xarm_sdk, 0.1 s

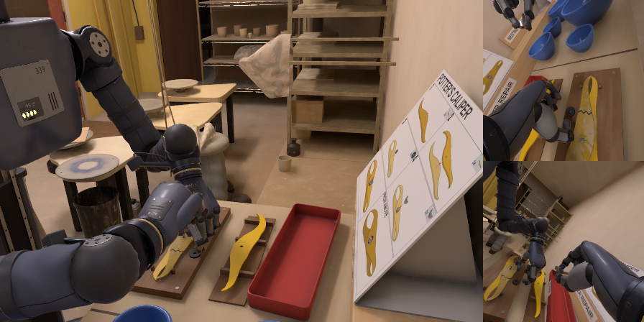R 515 -123 991, -2 70 -72, -2 72 70, 2, tips 16 34 124, 16 59 125, 7 45 62, -10 43 56, -22 42 50. L 454 5 843, 0 -1 -100, -68 73 -1, 28, tips 16 -17 107, 16 -77 108, 6 -44 74, -10 -39 64, -22 -40 58. Camera 811 -613 1340, -33 85 -40, 94 35 -4
right.set_servo_cartesian([515.4, -123.5, 991.2, 135.9, 0.0, -178.6])
right.set_gripper_position(20)
right.move_thumb(16.4, 34.5, 124.2)
right.move_index(16.5, 58.5, 125.4)
right.move_middle(6.9, 44.9, 62.3)
right.move_ring(-9.9, 43.4, 55.5)
right.move_little(-21.8, 41.6, 50.5)
left.set_servo_cartesian([454.2, 5.3, 842.6, -179.6, -0.2, -137.1])
left.set_gripper_position(251)
left.move_thumb(15.9, -17.1, 107.0)
left.move_index(16.1, -77.3, 107.8)
left.move_middle(6.3, -43.6, 74.0)
left.move_ring(-10.0, -39.3, 64.3)
left.move_little(-21.8, -39.8, 58.2)

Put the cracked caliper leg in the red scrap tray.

right.set_servo_cartesian([515.3, -123.4, 991.3, 136.0, 0.0, -178.7])
right.set_gripper_position(3)
right.move_thumb(17.5, 44.6, 121.1)
right.move_index(17.5, 48.0, 121.6)
right.move_middle(6.9, 45.0, 62.2)
right.move_ring(-10.2, 42.8, 55.6)
right.move_little(-21.2, 41.1, 50.9)
left.set_servo_cartesian([445.2, 13.2, 846.5, -179.6, -0.2, -128.6])
left.set_gripper_position(253)
left.move_thumb(15.8, -16.9, 107.1)
left.move_index(16.2, -77.3, 107.8)
left.move_middle(6.3, -43.7, 74.3)
left.move_ring(-10.0, -40.3, 65.3)
left.move_little(-21.7, -39.9, 58.6)
